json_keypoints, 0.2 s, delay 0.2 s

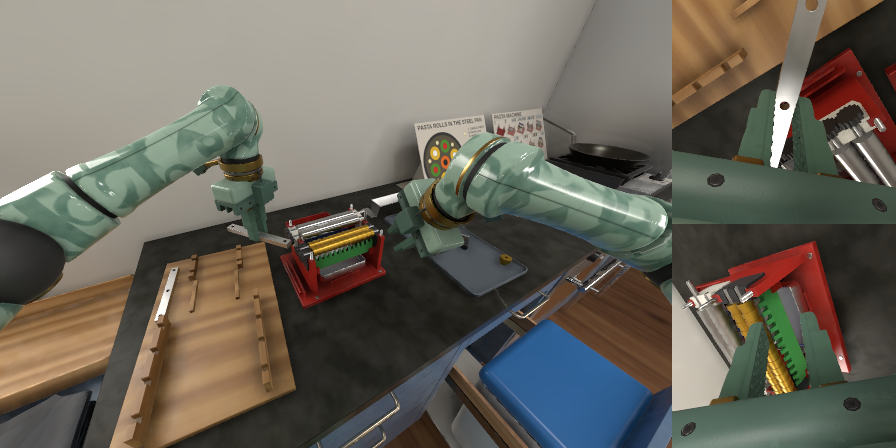R 478 -208 1083, 56 12 -82, -82 -8 -57, 26. L 565 58 1078, -1 0 -100, 81 -58 -1, 15. Base. Head -12 34. Camera 170 -19 1349, 81 -18 -57, -21 -98 0
{"right": {"points": [410.6, -223.0, 1181.6, 496.6, -206.8, 1096.3, 458.5, -210.2, 1069.9]}, "left": {"points": [565.8, 57.7, 1198.2, 579.0, 48.1, 1078.0, 550.4, 68.4, 1078.4]}, "base": [0.0, 0.0, 0.000], "head": [-0.215, 0.600]}

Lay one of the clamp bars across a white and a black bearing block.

{"right": {"points": [411.0, -222.7, 1181.7, 496.8, -206.5, 1096.2, 458.7, -210.0, 1069.9]}, "left": {"points": [566.0, 0.2, 1214.7, 569.9, -8.6, 1094.6, 560.8, 9.2, 1094.7]}}
